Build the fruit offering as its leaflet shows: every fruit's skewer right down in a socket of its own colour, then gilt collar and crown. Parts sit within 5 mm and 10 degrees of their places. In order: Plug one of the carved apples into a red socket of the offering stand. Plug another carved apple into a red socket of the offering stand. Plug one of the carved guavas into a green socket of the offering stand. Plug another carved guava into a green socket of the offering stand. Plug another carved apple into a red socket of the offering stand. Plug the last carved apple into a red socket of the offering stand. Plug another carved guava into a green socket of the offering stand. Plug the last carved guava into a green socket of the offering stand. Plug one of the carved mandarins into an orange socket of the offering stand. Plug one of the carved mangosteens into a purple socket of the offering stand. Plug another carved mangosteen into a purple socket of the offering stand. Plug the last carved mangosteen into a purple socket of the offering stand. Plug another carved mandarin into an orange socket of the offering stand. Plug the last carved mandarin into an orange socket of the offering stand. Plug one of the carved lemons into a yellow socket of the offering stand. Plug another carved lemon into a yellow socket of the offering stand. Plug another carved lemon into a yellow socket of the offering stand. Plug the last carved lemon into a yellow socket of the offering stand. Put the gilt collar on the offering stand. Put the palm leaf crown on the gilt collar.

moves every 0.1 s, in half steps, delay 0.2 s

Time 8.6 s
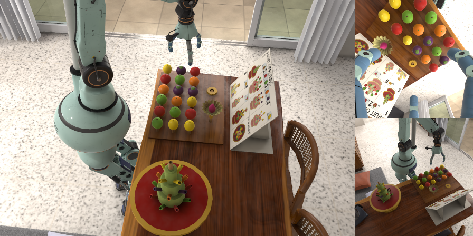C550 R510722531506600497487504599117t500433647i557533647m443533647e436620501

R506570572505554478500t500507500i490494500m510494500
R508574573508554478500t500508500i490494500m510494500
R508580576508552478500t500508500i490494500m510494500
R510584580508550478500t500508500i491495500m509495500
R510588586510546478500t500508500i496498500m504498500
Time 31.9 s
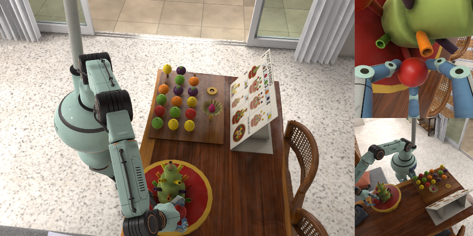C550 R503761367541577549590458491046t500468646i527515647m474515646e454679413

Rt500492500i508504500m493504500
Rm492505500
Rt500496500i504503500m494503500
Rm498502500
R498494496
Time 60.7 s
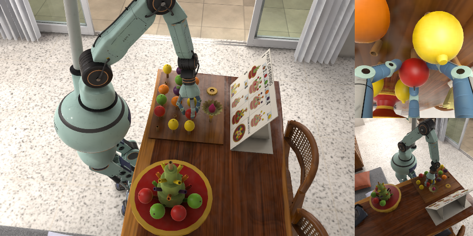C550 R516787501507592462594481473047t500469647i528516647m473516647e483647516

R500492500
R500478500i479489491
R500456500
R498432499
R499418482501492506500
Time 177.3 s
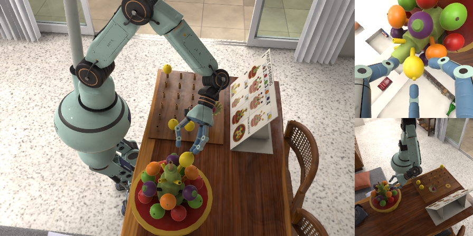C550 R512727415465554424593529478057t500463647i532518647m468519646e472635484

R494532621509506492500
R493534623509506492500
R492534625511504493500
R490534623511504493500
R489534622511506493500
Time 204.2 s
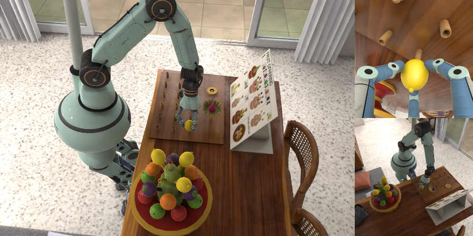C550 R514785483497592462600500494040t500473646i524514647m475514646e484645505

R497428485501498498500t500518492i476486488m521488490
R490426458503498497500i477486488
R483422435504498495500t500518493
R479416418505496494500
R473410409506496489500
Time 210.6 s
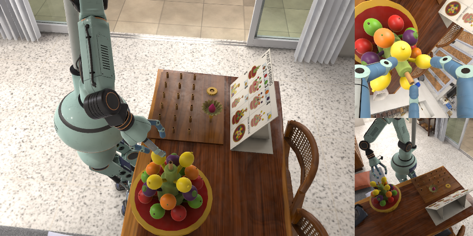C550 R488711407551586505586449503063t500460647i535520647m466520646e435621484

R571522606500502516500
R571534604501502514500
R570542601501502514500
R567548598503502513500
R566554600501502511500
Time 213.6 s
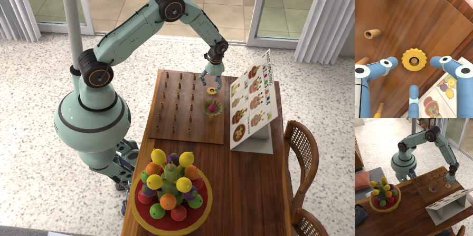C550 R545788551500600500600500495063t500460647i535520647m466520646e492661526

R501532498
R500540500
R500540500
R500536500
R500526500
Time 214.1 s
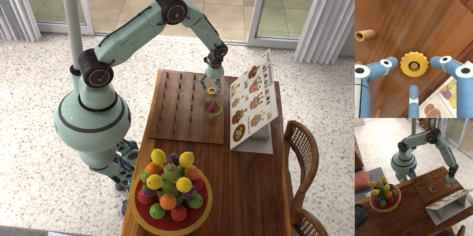C550 R545796551500600500600500495063t500460647i535520647m466520646e494666527

R500514500
hold
hold
Rt500512500i490494500m510494500
Rt500505499i494497499m505497499
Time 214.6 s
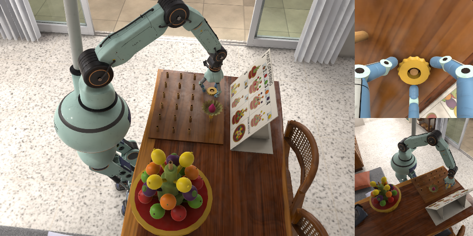C550 R545799551500600500600500495063t500460647i534520647m466520646e496668528

Rt500511497i485492496m513492496
Rt500516494i478487491m521488492
R500492500t500518494i478487491m522488491
R502476501m520489492
R497464495
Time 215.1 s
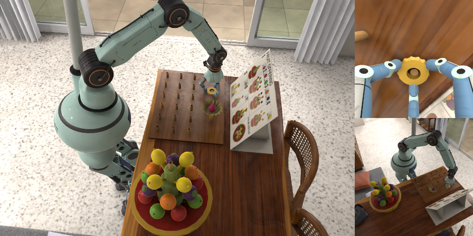C550 R545799551500600500600500495045t500469645i526515645m474515645e495668527

R491458482
R483448463
R474432440
R466422421
R462418410
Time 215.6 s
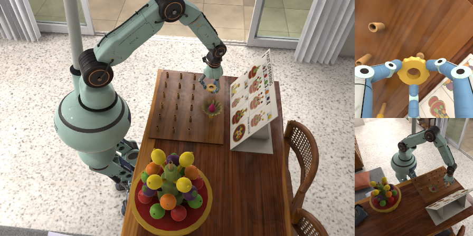C550 R542786543500600500600500495045t500469646i526515645m474515645e489656522

R462416407
R463420406
R464422401
R467424398
R468424397
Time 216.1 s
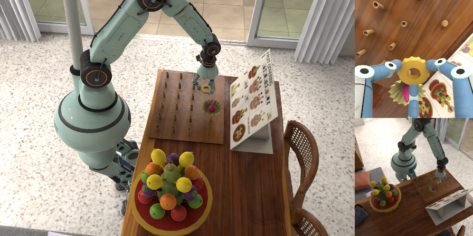C550 R532764518501600501600499495045t500469646i526515645m474515645e474637506

R468426394
R468430394i481487492
R469432392
R469434390
R470436388
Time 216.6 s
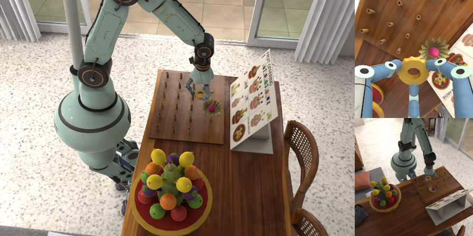C550 R524744490501600501600499495045t500469646i526515646m474515645e456626496

R470438388
R471440386
R471444384
R470448381
R469450380
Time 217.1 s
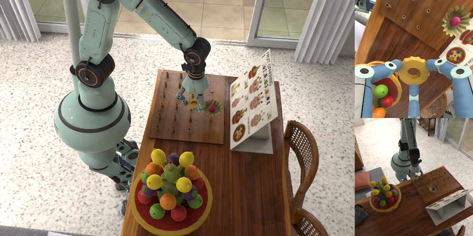C550 R516728459501600501600499495045t500469646i526515646m474515645e446623491

R469454380
R469458377
R467462375i481486491m519487491
R467464375
R466468374
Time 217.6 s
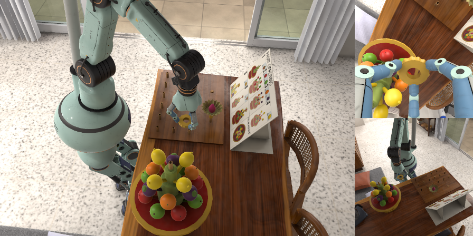C550 R508715427501600501600499495045t500469646i526515646m474515645e447624482

R466476377
R465482381
R468490400
R475498426
R484504456
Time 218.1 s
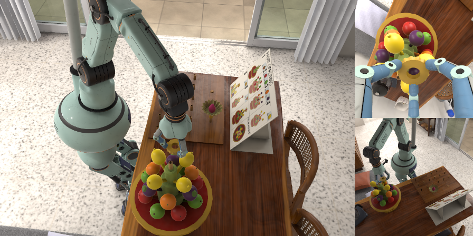C550 R499709395500600501600500495045t500469646i526515646m474514645e451629466

R494508482
R500508497
hold
R500502500
hold
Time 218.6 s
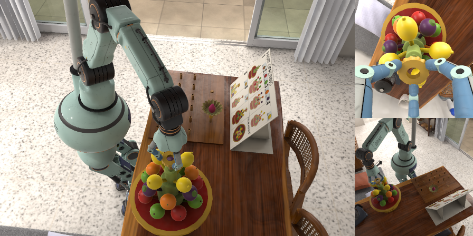C550 R497711389500600500600500495045t500469646i526515646m474514645e452630462

hold
R501510498
R501520498m518487492
R503524500
R502524501
R500526500
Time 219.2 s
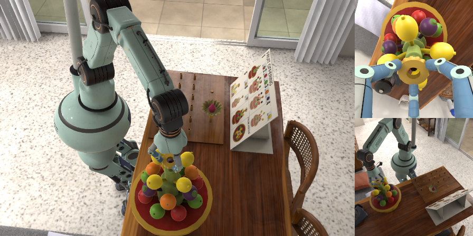C550 R497714389500600500600500495045t500468646i526515646m474514645e453631461

R500526500
R500526500
R500526500
R500520500
R500514500
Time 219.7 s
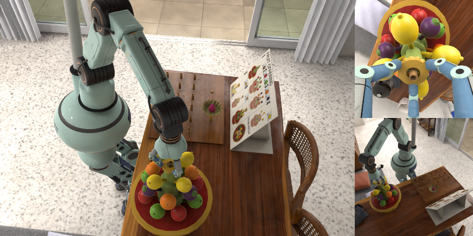C550 R497721389500600500600500495045t500468646i526515646m474514645e454632460

R500510500
R500508500t500518494i482486492
hold
hold
Rt500509498i491493497m509494497
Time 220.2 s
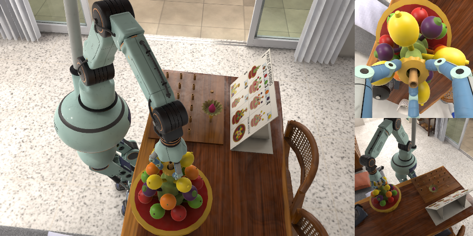C550 R497724389500600500600500495045t500468646i526515646m474514645e454632459

Rt500500499i499500500m500500501
Rt500498500i502501500m498501500
Rt500496500i504502500m496502500
hold
Rt500497500
Ri503502500m498502500
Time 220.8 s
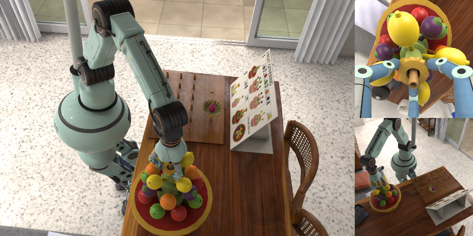C550 R497724389500600500600500495053t500464646i530517646m470516646e454632459

Rm498502500
R500492500
R500476500m498501500
R500474500
Rm499501501
R500498500t500499501
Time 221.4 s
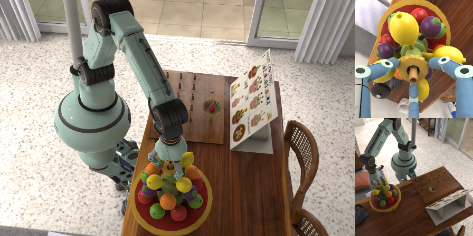C550 R497720389500600500600500495058t500463646i532519646m468518646e453632460

hold
hold
R510488516t500488500i511506501m490506500
R521474535t500476500i521512501m480512500
R536466563t500472499i525515500m476514499
R546470586t500481499m482510499
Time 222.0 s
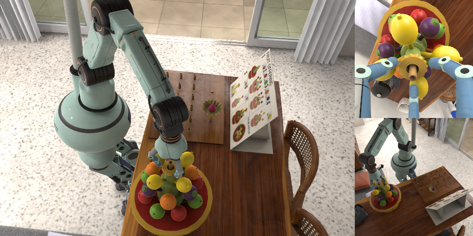C550 R498718392500600500600500495070t500456647i537521647m463521647e453630463

R549494604
R549520612
R544540611
R540554607
R536562604
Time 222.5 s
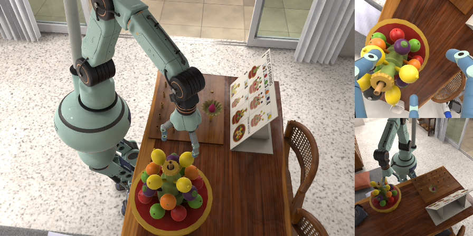C550 R510717417500600500600500495119t500432646i558534647m441534646e452626477

R536566604
R535568603
R536568601
R538568603
R538568603
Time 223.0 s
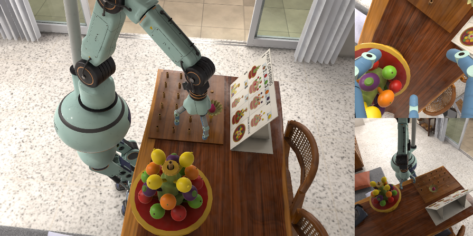C550 R520734446500600500600500495120t500432646i559534646m441534646e457627484

R538566603
R539564604
R541562605
R542562604
R543560602
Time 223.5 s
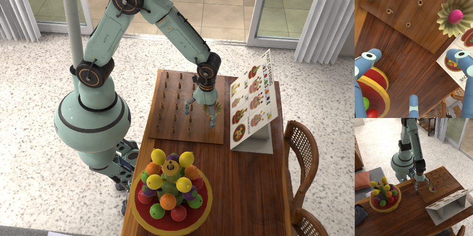C550 R530752474499600500600501495120t500432646i559534646m441534646e468632491

R542558598
R534554579
R526546554
R514532527
R507520508
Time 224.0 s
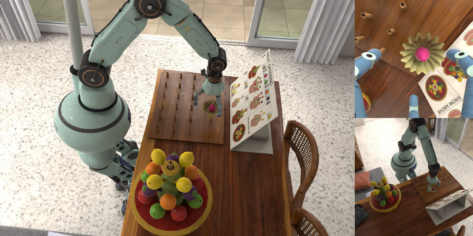C550 R539768499499600500600501495120t500432646i559534646m441534646e481642499

hold
hold
R498500499
hold
R500502500t500509500i495497500m506497500
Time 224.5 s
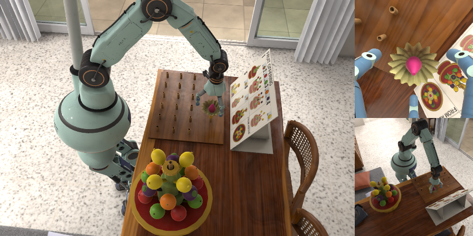C550 R541771501500600500600500495120t500432646i559534646m441534646e483643500

R500514500t500515500i489494500m511494500
R500530500i489494500m511494500
R500542500t500506500i489494500m511494500
R500550500t500502500i490493500m511494500
R500550500t500502500i490493500m511494500
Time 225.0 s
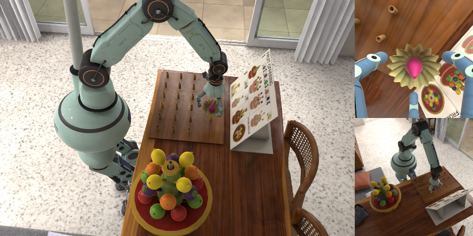C550 R541776501500600500600500495095t500446646i549529646m451528646e486646500

R500544500t500505500i490494500m510494500
R500534500t500508500i490494500m510494500
R500524500t500511500i490494500m510494500
R500514500t500512500i490494500m510494500
Rt500512500i490494500m510494500
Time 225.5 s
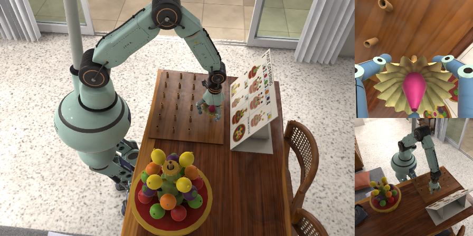C550 R540787501500600500600500495068t500452646i535520647m466520647e492653500

Rt500512500i490494500m510494500
Rt500512500i494497500m504498500
Rt500512500i495498500m504497500
Rt500501499i497499499m503498499
Rt500504498i491495497m510494497
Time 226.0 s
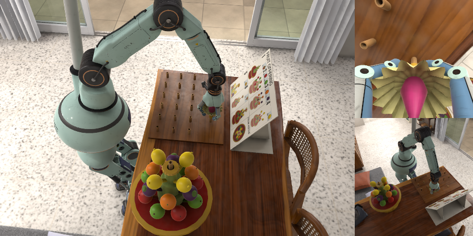C550 R540788501500600500600500495037t500471647i522512647m478513647e492653500

Rt500507496i486491493m515492493
R500498500t500511496i484491492m516491492
R500484500i488494495m512494495
R500468500t500509497i492496497m508496497
R497456497
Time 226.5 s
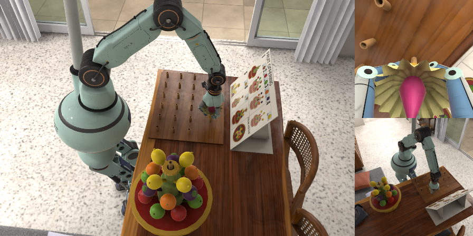C550 R541788501500600500600500495020t500476644i513507642m487507643e491652500

R493450489m508496497
R484444469
R473440447
R464430427
R460422413
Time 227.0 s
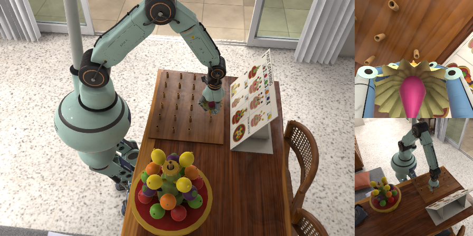C550 R538774497500600500600500495020t500476644i513507643m487507643e482642497

R459418408
R459418405
R462418404t500509497i493496498m507495497
R463420403
R465420400
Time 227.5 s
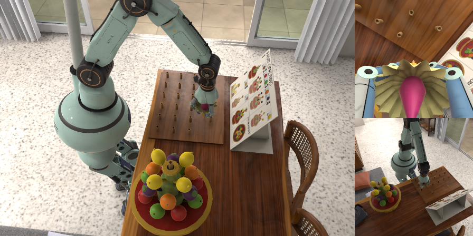C550 R528753473501600501600499495020t500476644i513507643m487507643e464630489

R465420400
R465422400
R465422397
R465426394
R465428394i493495498
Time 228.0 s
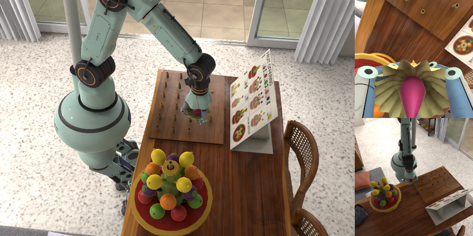C550 R519731446501600501600499495020t500477644i514507643m486506643e453625484

R465430394
R462432392
R460438390
R457442391
R455448394
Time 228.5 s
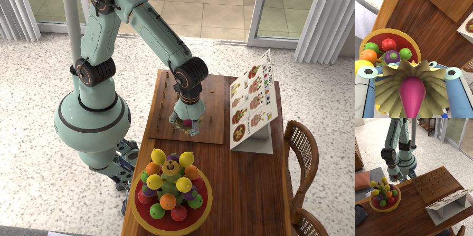C550 R509712417501600501600499495020t500476644i514507644m486506643e451626476

R454454401i493494497m506495498
R463470421
R473486445
R486498473
R496506492
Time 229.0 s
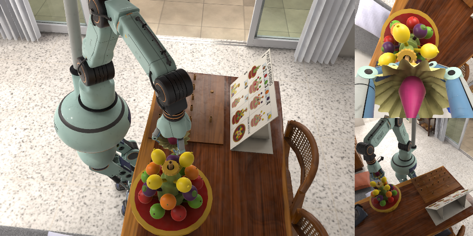C550 R498700391501600501600499495021t500476644i514507643m486506643e451629463

hold
hold
hold
R502510501499500502500
R502520501497500503500
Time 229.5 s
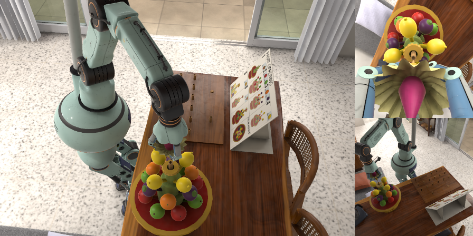C550 R497701389500600500600500495021t500476644i514507643m486506643e451630463

R503526500
R500528500
R500528500
R500526500
R500520500
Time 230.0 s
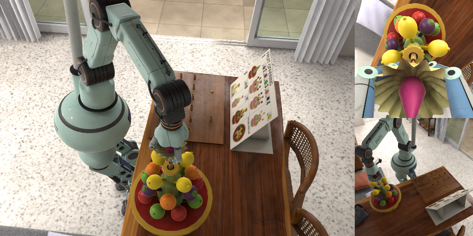C550 R497707389499600499600501495021t500476644i514507643m486506643e452630462

R500514500
R500510500
R500508500
hold
Rt500510496m507497498
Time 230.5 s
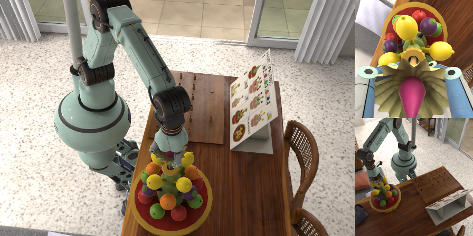C550 R497711389499600499600501495021t500476644i514507643m486506643e452631462

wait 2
Rt500505498i497497499m503498499
Rt500499500i499500500m500499500
Rt500498500i502501500m498501500
Rt500496500i503502500m497502500
Rt500489501i513508501m487508501
Rt500473502i527517502m473517502
Rt500465501i535522501m464523501
Rt500470501i531519501m469520501
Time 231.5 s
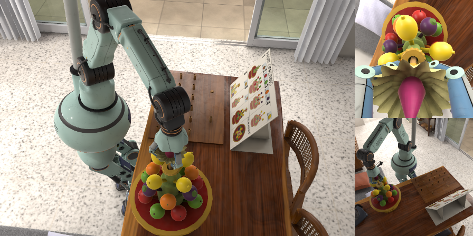C550 R497712389499600499600501495039t500468645i522511644m478511644e452631462

Rt500484500i519511500m482512500
Rt500495500
hold
hold
hold
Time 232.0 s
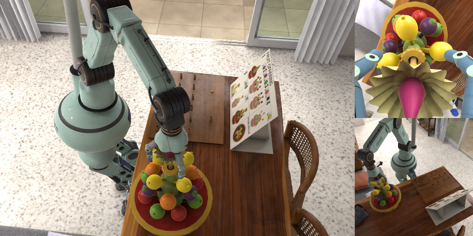C550 R497712389499600499600501495115t500435647i557532646m444533646e452631462

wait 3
R500492500
R500476500
R500454500
R500430500
R502426504
R504442511
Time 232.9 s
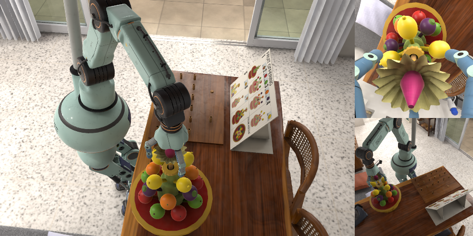C550 R497705389499600499600501495115t500435647i557532646m443533646e452630463

R510460532
R518466564
R525472593
R526478614
R524492623
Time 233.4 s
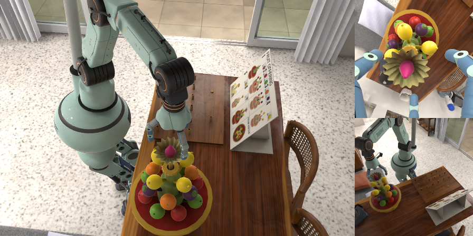C550 R500691399499600499600501495115t500435647i557532646m443533646e449626472

R518510628
R512526625
R509534626
R511532623
R514522619
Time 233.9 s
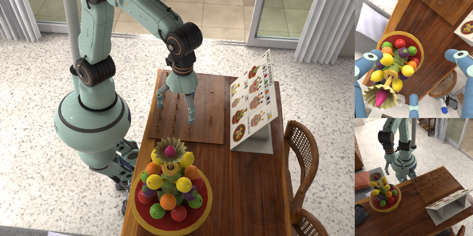C550 R505693433499600498600501495115t500435647i557532646m443533646e438621491

R514512604
R510504580
R505502551
R504500527
R501500511
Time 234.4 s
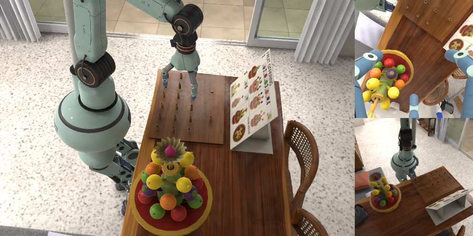C550 R507697460499600498600501495115t500435647i557532646m443533646e430619498

hold
hold
hold
hold
hold
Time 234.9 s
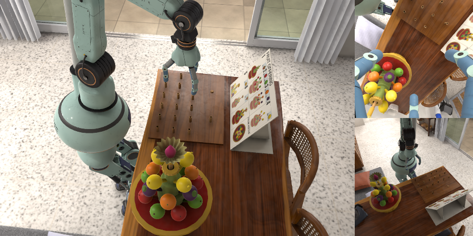C550 R508697462499600499600501495115t500435647i557532646m443533646e430619498

hold
hold
hold
hold
hold
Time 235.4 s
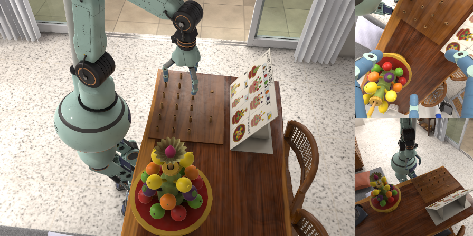C550 R508697462499600499600501495115t500435647i557532646m443533646e430619498

done
